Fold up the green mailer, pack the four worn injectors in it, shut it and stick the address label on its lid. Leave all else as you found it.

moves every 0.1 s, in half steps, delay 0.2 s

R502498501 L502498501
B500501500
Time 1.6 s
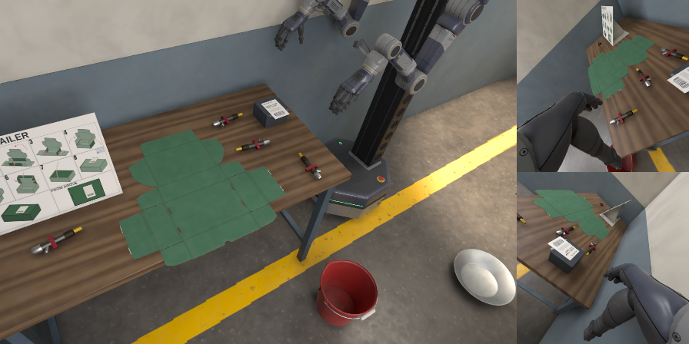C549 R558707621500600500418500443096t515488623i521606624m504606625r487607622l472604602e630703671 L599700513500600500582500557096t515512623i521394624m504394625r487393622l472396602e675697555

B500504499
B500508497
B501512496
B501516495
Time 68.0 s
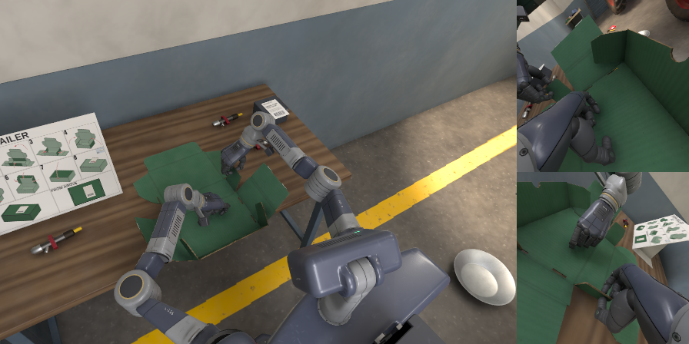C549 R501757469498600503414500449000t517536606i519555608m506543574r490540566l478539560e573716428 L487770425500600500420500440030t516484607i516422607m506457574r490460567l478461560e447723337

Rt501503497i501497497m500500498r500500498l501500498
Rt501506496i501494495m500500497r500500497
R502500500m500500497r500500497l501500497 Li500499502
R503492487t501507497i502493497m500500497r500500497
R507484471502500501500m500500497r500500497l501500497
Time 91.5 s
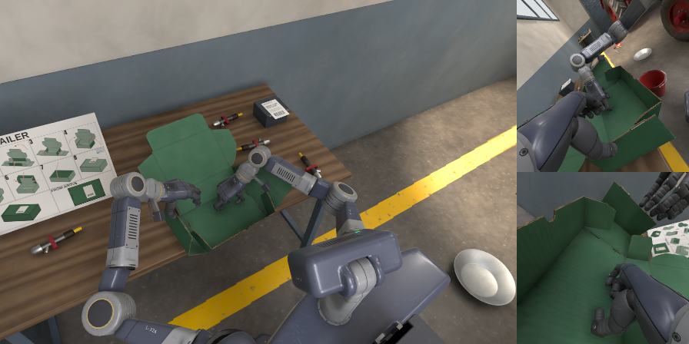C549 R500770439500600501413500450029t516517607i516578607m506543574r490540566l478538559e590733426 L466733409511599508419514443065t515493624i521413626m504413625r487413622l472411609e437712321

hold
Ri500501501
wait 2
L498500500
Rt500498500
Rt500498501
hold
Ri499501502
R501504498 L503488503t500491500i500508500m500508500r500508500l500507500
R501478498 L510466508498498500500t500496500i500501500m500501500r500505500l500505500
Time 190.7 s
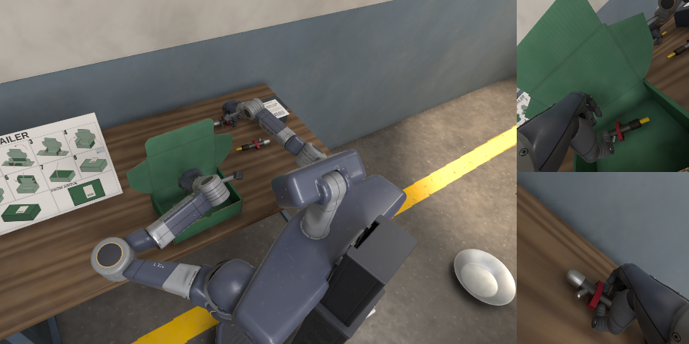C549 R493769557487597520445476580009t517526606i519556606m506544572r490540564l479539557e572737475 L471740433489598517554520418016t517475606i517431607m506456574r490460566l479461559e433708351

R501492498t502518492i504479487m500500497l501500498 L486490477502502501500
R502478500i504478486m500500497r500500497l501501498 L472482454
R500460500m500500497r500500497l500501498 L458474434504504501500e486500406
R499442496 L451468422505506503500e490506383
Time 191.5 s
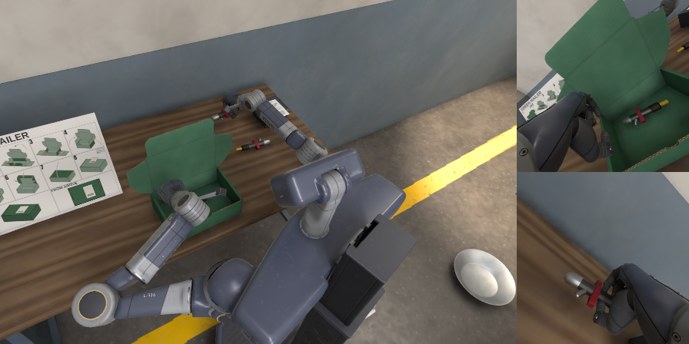C549 R493753557486597520445475580007t517529608i518558609m506544565r490541558l479540552e573731478 L456731411487597522549526417017t517475606i517431607m506456574r490460566l479461559e431711316

R538432447500490502500r499501499 L450468420505504503500
R551450427500484502500e568516493 L448468418505506503500
R559464415500482502500e575524487 L448468418505506503500
R558470411500482502500r500502499e571530480 L451470422505504503500
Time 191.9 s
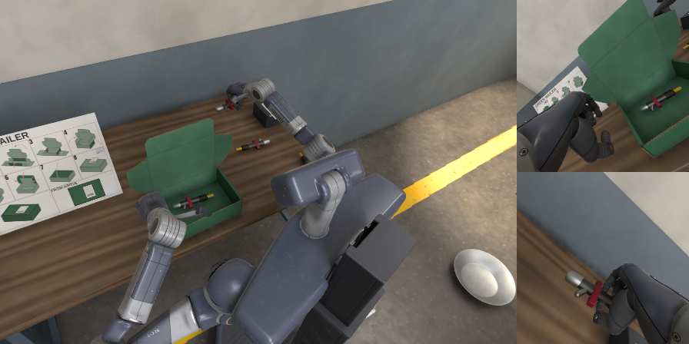C549 R500739547484597520440474575007t517529608i518558609m506545563r490542556l478541551e584730478 L445724394486595527545531416017t517475606i517431607m506456574r490460566l479461559e442721292

R555472409501482504500e564528477 L455474431502504501500
R551472410501482504500e558526475 L465480445502504501500
R549470409500482502500e552518476 L482488470
R546468407500480502500e548514477 L495496489
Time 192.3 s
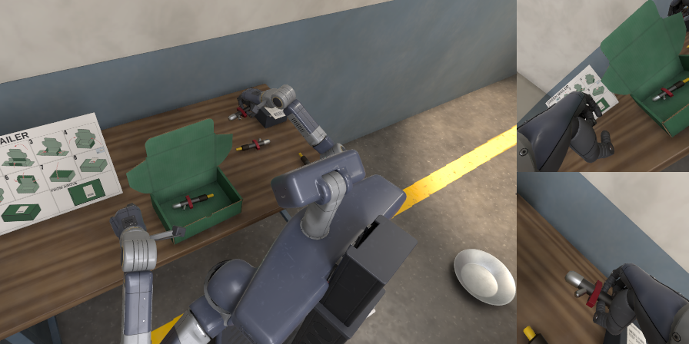C549 R512732527479596520431471566007t517529608i518558609m506545563r490543556l478541551e599737473 L435718379485594531541534416017t517475606i517431607m506456574r490460566l479461559e453728280

R544468406499480502500e542514477
R540468405499482502500e536512478
R532470401500482502500e530508482
R528472400500482502500e527506485
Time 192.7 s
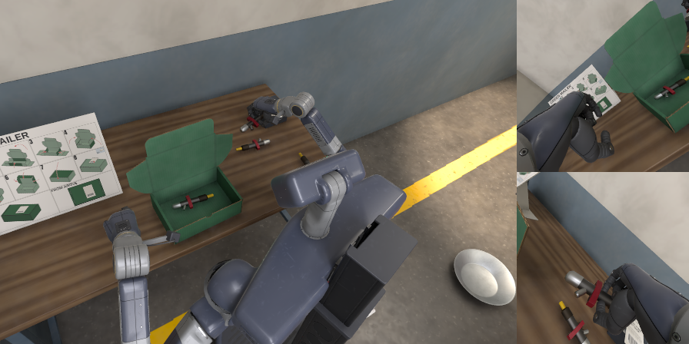C549 R521726507474595518423469555007t517529608i518558609m506545563r490543556l478541551e608740467 L434718378485594531541534416017t517475606i517431607m506456574r490460566l479461559e453729280

R525470398499482502500e522502488
R522470399499482502500e519498493
R519476413500484502500e515496494
R515480430499486502500e510496498
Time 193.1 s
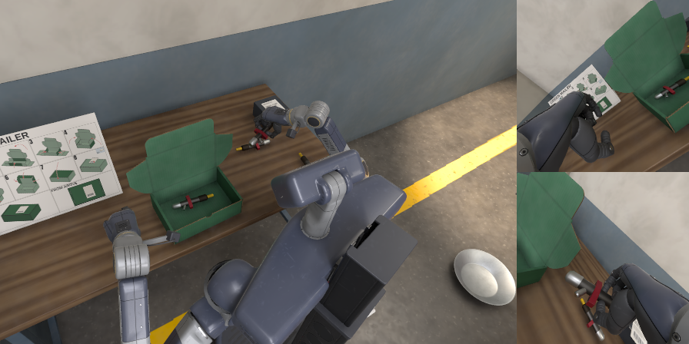C549 R527720484471594516416467544007t517529608i518558609m506545563r490543556l478541551e614740464 L434718378485594531541534416017t517475606i517431607m506456574r490460566l479461559e453729280

R508486461e504496501
R503494487e500498502
hold
hold
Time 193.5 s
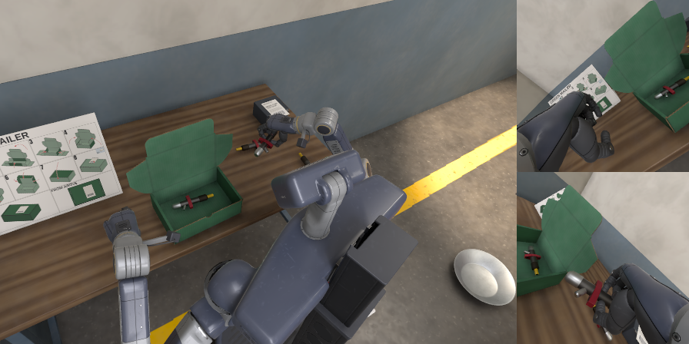C549 R529718475469594514414466539007t517529608i518558609m506545563r490543556l478541551e615740464 L434718378485594531541534416017t517475606i517431607m506456574r490460566l479461559e453729280

hold
hold
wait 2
Rt500516490i505477482 L504500499
hold
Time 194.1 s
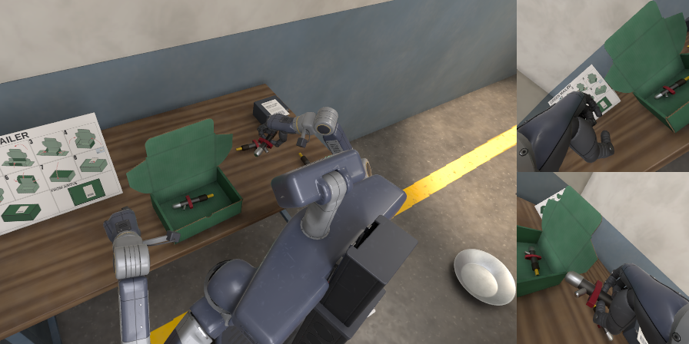C549 R529718475469594514414466539007t517529608i518558609m506545563r490543556l478541551e615740464 L434718378485594531541534416017t517475606i517431607m506456574r490460566l479461559e453729280

L501498498
hold
B496499500
B485497500
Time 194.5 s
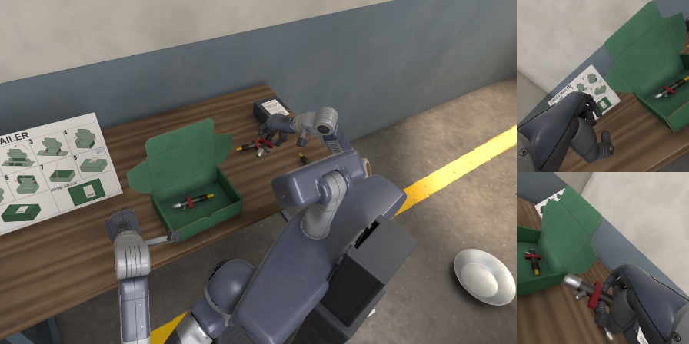C549 R529718475469594514414466539007t515530608i519558609m506545563r490543556l478541551e615740464 L435718378485594531541534416017t517475606i517431607m506456574r490460566l479461559e453729280

B470494500
B457491500
B449489500
B448489500
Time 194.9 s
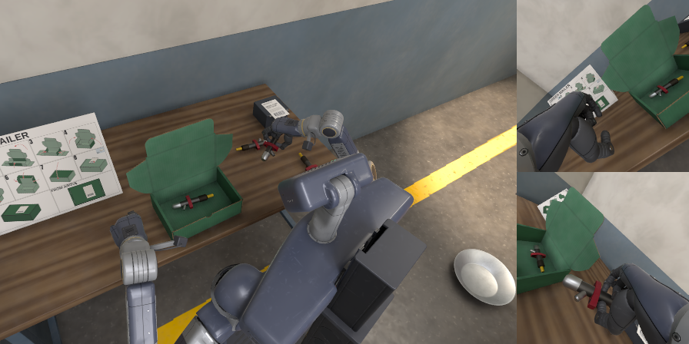C549 R538718469469594514414466539007t515530608i519558609m506545563r490543556l478541551e625740457 L444718372485594531541534416017t517475606i517431607m506456574r490460566l479461559e464729273

B454491500
B465493500
B480496500
hold
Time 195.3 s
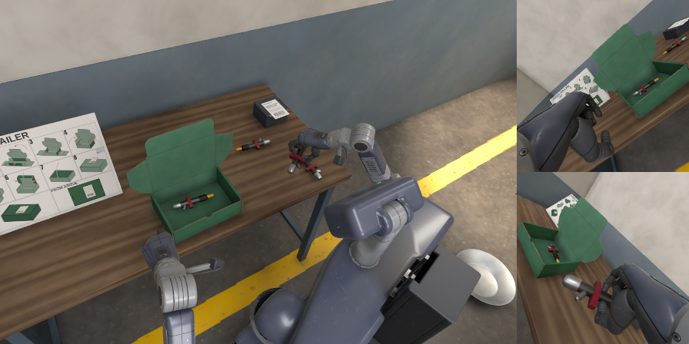C549 R557717457468594514414465539007t515530608i519558609m506545563r490543556l478541551e643740446 L463717360485594531541534416017t517475606i517431607m506456574r490460566l479461559e481729262

R493500504
hold
Rt504515490i505477482
hold
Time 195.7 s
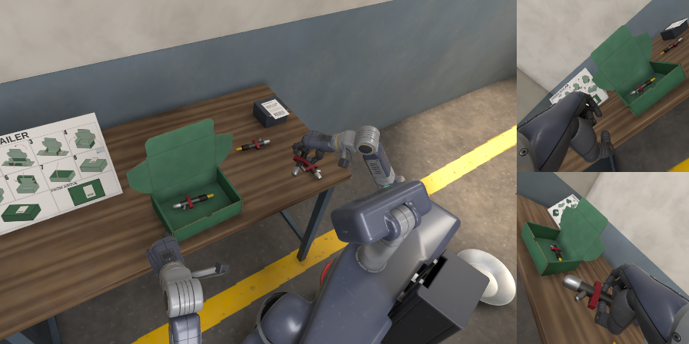C549 R557718457469594514414466539007t515530608i519558609m506545563r490543556l478541551e644740445 L463718360485594531541534416017t517475606i517431607m506456574r490460566l479461559e482729262

hold
hold
hold
hold
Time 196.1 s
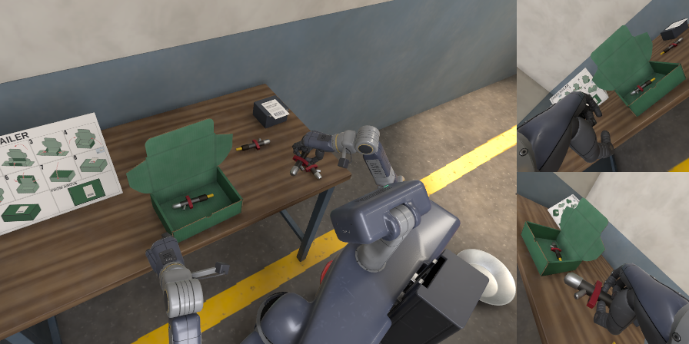C549 R558718457469594514414466539007t516529608i518558609m506545563r490543556l478541551e644740445 L464718359485594531541534416017t517475606i517431607m506456574r490460566l479461559e482729261

hold
R479502489498504499500
R449510480497510495500
R427518473494514493500
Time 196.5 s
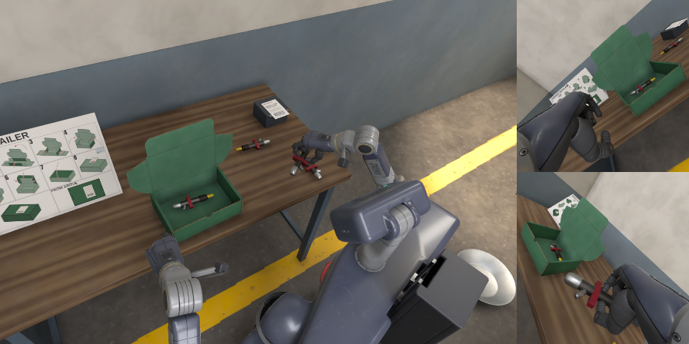C549 R556718456469594513415467540007t516529608i518558609m506545563r490543556l478541551e643739446 L464718359485594531541534416017t517475606i517431607m506456574r490460566l479461559e482729262

R416522470492516492500
R413522469494518491500
R413520467494518493500
R413520467494518493500e397450533
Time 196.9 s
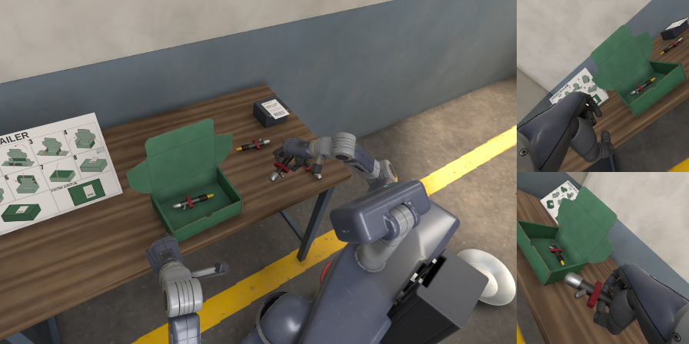C549 R538724450477597512418475551007t516529608i518558609m506545563r490543556l478541551e627729457 L464718359485594531541534416017t517475606i517431607m506456574r490460566l479461559e482729262

R413520469494518491500e392454524
R413520469492518494500e391464510
R413520469492518494500e392472499
R415520468494518491500e392478491
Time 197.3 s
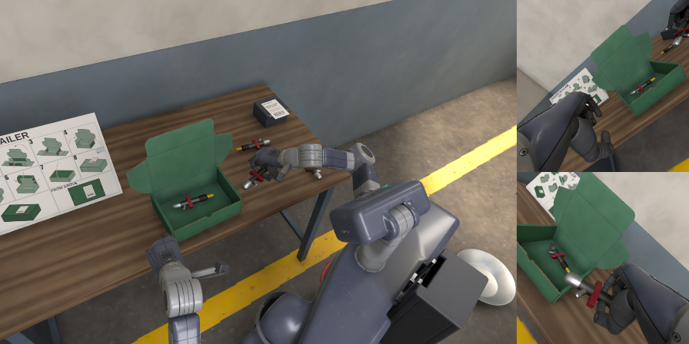C549 R518729443485598509425482563007t516529608i518558609m506545563r490543556l478541551e603719462 L464718359485594531541534416017t517475606i517431607m506456574r490460566l479461559e482729261

R415522468494516491500e391482477
R413520469492516494500e399488470
R413520469492518494500e406484464
R416522470494518493500
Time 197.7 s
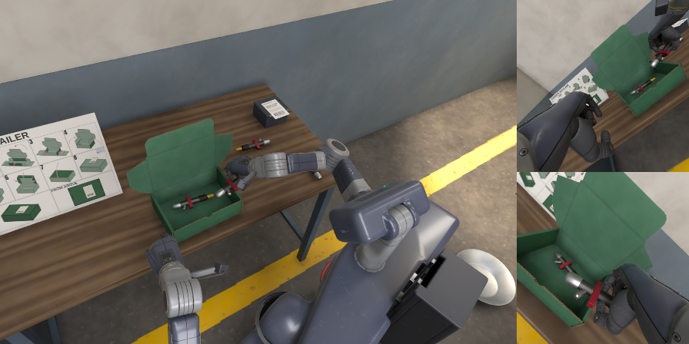C549 R498735436493600505433491573007t517529608i518558609m506545563r490543556l478541551e580715457 L463718359485594531541534416017t517475606i517431607m506456574r490460566l479461559e482729261

R416520472494516493500
R428518475492514494500
R445512479495512497500
R472504489498506499500
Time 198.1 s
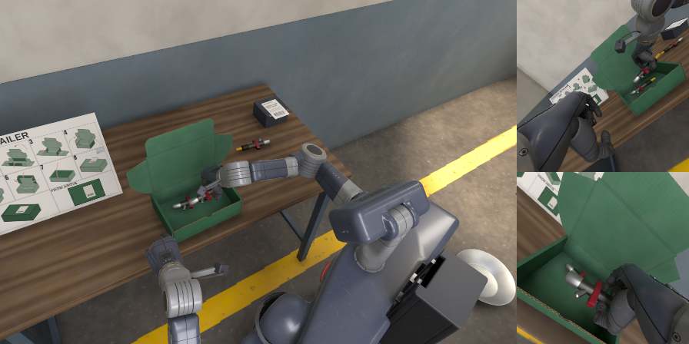C549 R480740430500600501443499582007t517529608i518558609m506545563r490543556l478541551e560713446 L463718359485594531541534416017t517475606i517431607m506456574r490460566l479461559e482729261

hold
hold
R504496501
Rt501515490i506477481
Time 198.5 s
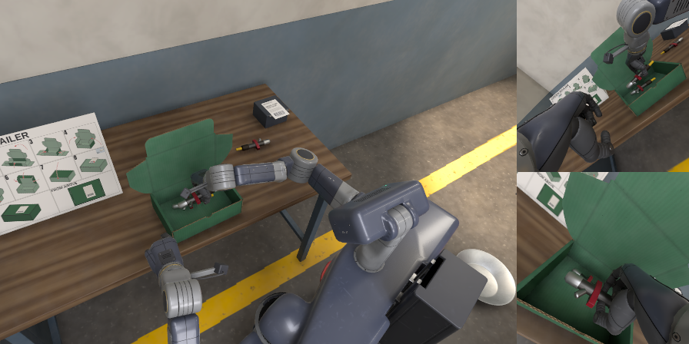C549 R476741428501600500445500583007t517529608i518558609m506545563r490543556l478541551e557712443 L464718359485594531541534416017t517475606i517431607m506456574r490460566l479461559e482729261

R502496500500500502500
R502510500
R502536501e505516503
R502558501e509530504
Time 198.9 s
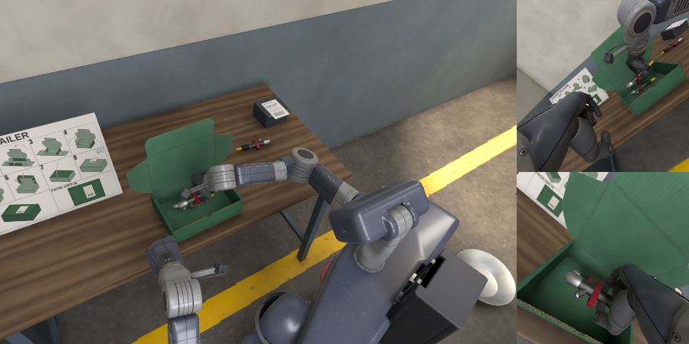C549 R476742428500600500445500583007t517529608i518558609m506545563r490543556l478541551e557713443 L463718359485594531541534416017t517475606i517431607m506456574r490460566l479461559e482729261

R502570500e509538502
R504568499e509534502
R504554501
R504540499
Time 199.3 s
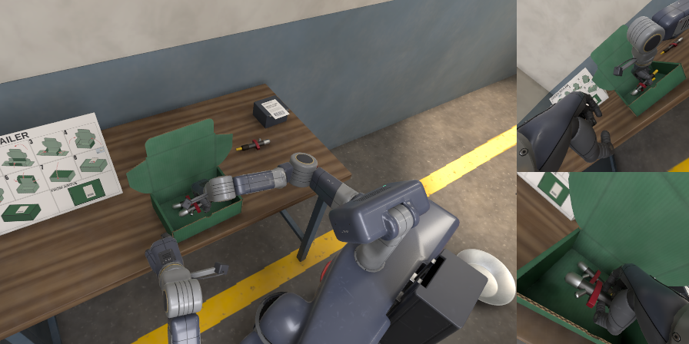C549 R476758428500600500445500583007t517529608i518558609m506545563r490543556l478541551e559720444 L463718359485594531541534416017t517475606i517431607m506456574r490460566l479461559e482729261

R502530500
R502526500
R502524500
R504516499
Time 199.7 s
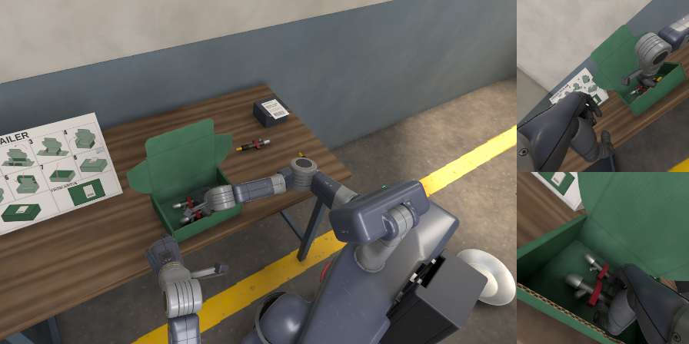C549 R476766428500600500445500583007t517529608i518558609m506545563r490543556l478541551e560725443 L464718359485594531541534416017t517475606i517431607m506456574r490460566l479461559e482729261

R504506501
hold
hold
R502504500t500508496i503487492
Rt500500501i500499500
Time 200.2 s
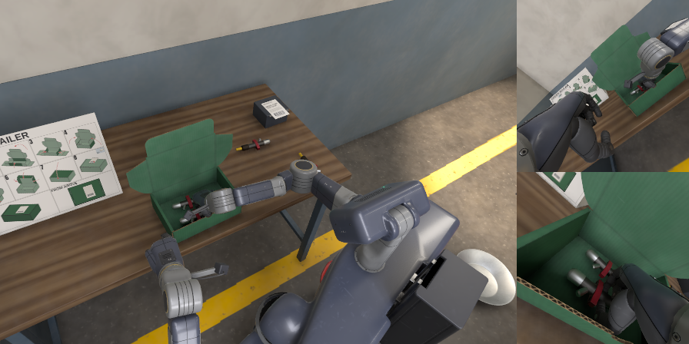C549 R476768428499600500445500583007t517529608i518558609m506545563r490543556l478541551e560727443 L464718359485594531541534416017t517475606i517431607m506456574r490460566l479461559e482729261

R502502500t500498500i500501500
Rt500497500i500502500
Rt500496499i500503500
Rt500493499i499511499m500499503r500499502l500499501
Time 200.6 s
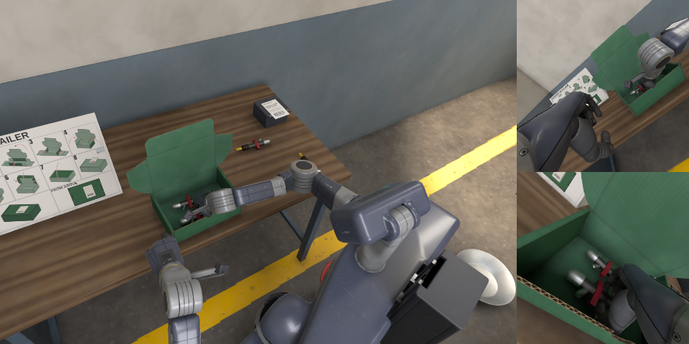C549 R476768428500600500445500583010t517527609i518560609m506545563r490543556l478541551e560727443 L464718359485594531541534416017t517475606i517431607m506456574r490460566l479461559e482729261

Rt500493498i499509499m500500506r500496503l500499504
Rt500498498m500500506r500499505l500499503
Rt500504499m500500506r500499503l501499505
Rm500499505r500501505
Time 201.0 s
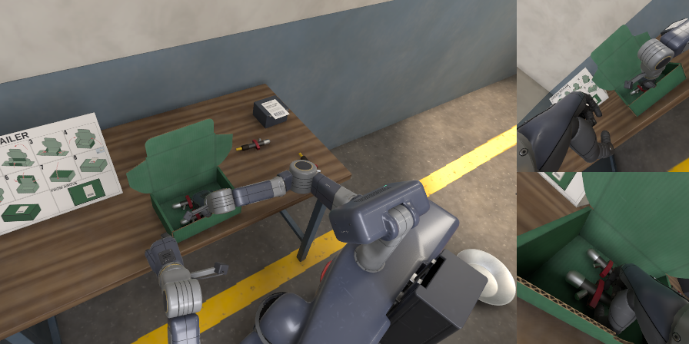C549 R476769428500600500445500583022t517520607i517569608m506544567r490541558l478540553e560727443 L464718359485594531541534416017t517475606i517431607m506456574r490460566l479461559e482729261

Ri500499500m500499504r500499505l500500503
Rm500500503r500499505l500500502
Rr500500502l500500502
Rr500500501
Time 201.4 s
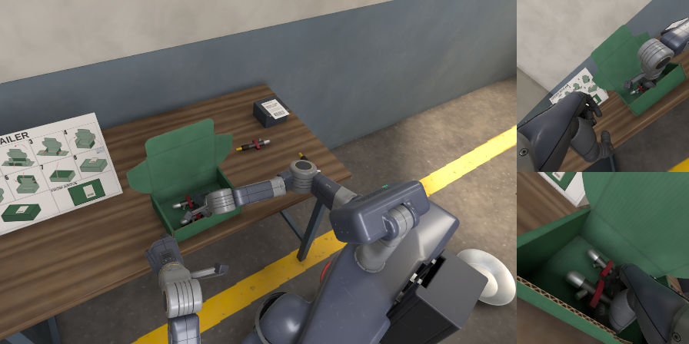C549 R476769428500600500445500583017t517524607i517569608m506543573r490540564l478540558e560727443 L464718359485594531541534416017t517475606i517431607m506456574r490460566l479461559e482729261

hold
R502496501l501499501
R502480501
R504454499
R504428499e490460502
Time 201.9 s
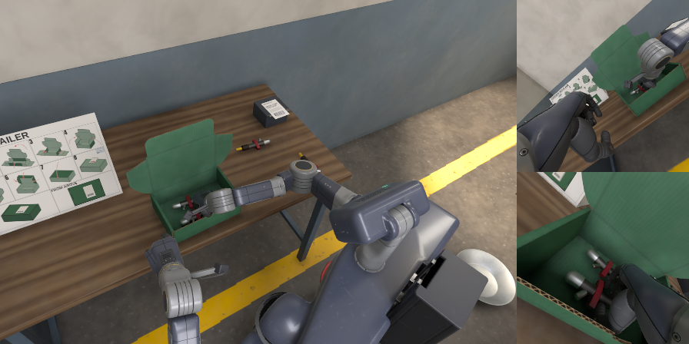C549 R476767428500600500445500583017t517525607i517569608m506544574r490540566l479539560e560726443 L464718359485594531541534416017t517475606i517431607m506456574r490460566l479461559e482729261

R504410499e488446503
R516404504
R534408512502502500500
R557426522502504501500
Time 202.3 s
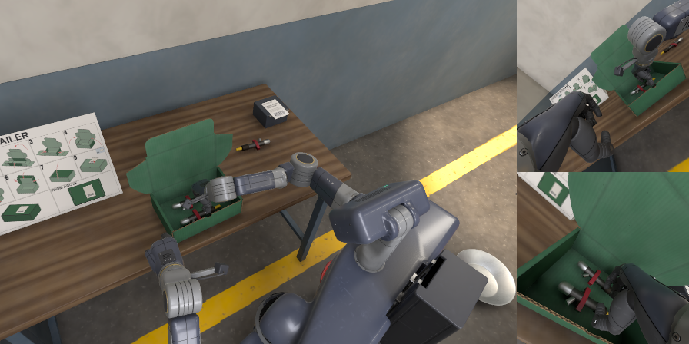C549 R477749428500600500445499583017t517525607i517569608m506544574r490540566l479539560e559716445 L463718359485594531541534416017t517475606i517431607m506456574r490460566l479461559e482729261

R580452529505504503500e551486538
R592472536505504503500e570480546
R593482540505504503500e585460550
R587490550504504501500e594460544
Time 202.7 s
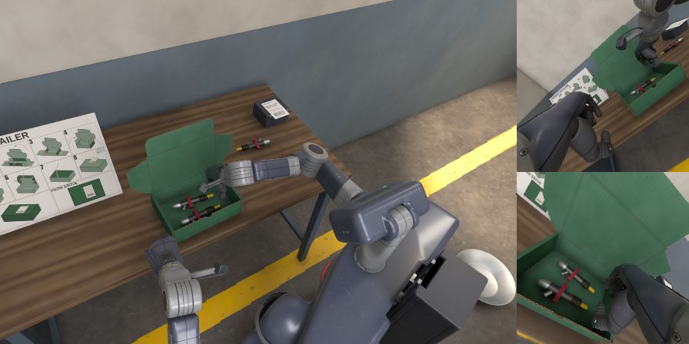C549 R493737435498600504447496585017t517525607i517569608m506544574r490540566l479539560e570711453 L464718359485594531541534416017t517475606i517431607m506456574r490460566l479461559e482729261

R578494562504506501500e591480534
R565500576505506503500e589504526
R549506586507504502500e582516520
R537510594507504502500e573516512
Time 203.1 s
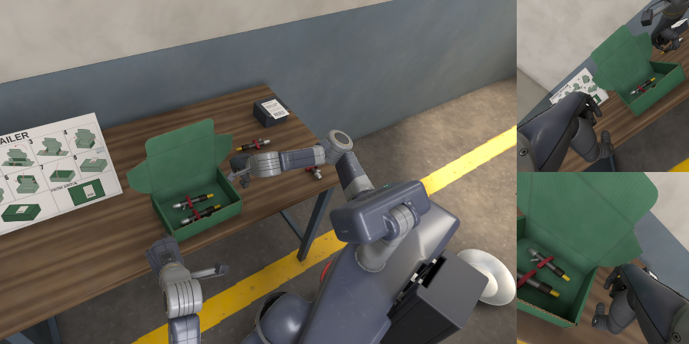C549 R509736449496600508451491587017t517525607i517569608m506544574r490540566l479539560e590707461 L464718359485594531541534416017t517475606i517431607m506456574r490460566l479461559e482729261

R531514595505506503500e564514506
R527516596505506503500e557524504
R525514597507504502500e548536500
R525514597507504502500e541532498
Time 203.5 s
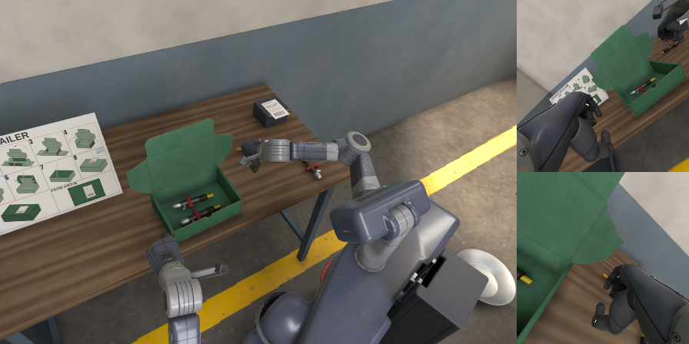C549 R516739470494599512454487588017t517525607i517569608m506544574r490540566l479539560e605711463 L464718359485594531541534416017t517475606i517431607m506456574r490460566l479461559e482729261

R525514597505504505500e536516497
R526516594505504505500
R526512594507506504500
R525512597507506502500
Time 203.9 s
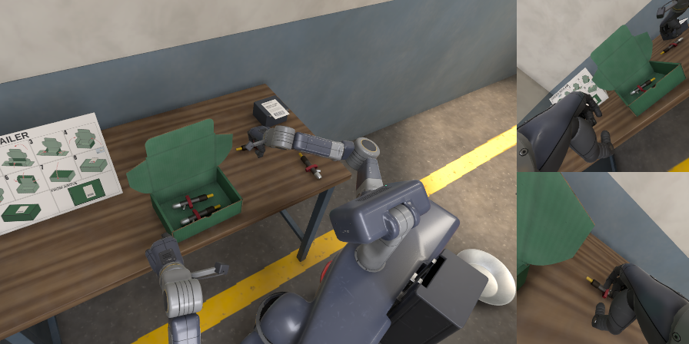C549 R521742492492598516457482589017t517525607i517569608m506544574r490540566l479539560e614716462 L464718359485594531541534416017t517475606i517431607m506456574r490460566l479461559e482729261

R525514597505504503500e512510497
R522512587505504505500e508506498
R519510574507504502500e504504499
R513506550e500502500
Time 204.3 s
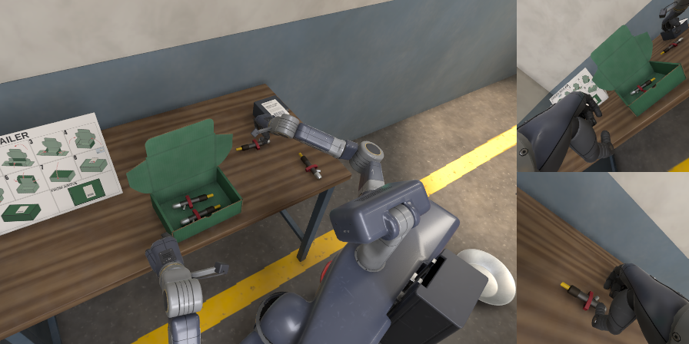C549 R526745514491598520461478589017t517525607i517569608m506544574r490540566l479539560e617718461 L464718359485594531541534416017t517475606i517431607m506456574r490460566l479461559e483729261

R507502521502502501500
R502498501
hold
hold
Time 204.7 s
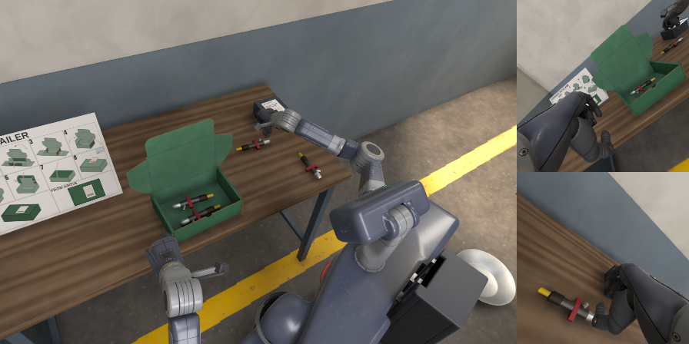C549 R528746521491597522462476589017t517525607i517569608m506544574r490540566l479539560e617719461 L464718359485594531541534416017t517475606i517431607m506456574r490460566l479461559e482729261

R488528495500498500500t500493500i499508500
R477556490500496500500t499492500
R472570489500494500500t499494500
R473570491e484532494
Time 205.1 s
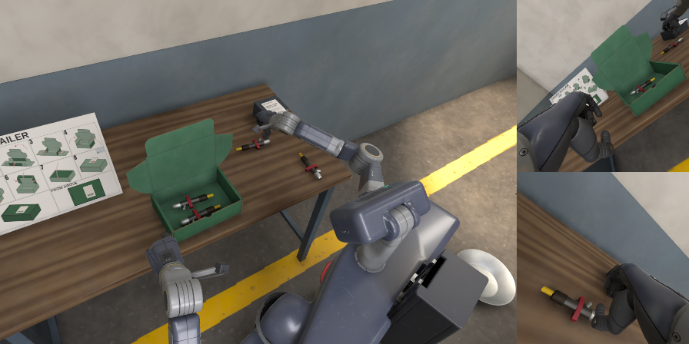C549 R526752520491597522461476589025t517520607i516574608m506544574r490540566l479539560e616722461 L464718359485594531541534416017t517475606i517431607m506456574r490460566l479461559e482729261

R482558492500496500500e488524495
R493542496e495520495
R500536498e497518495
R502536500e499518494
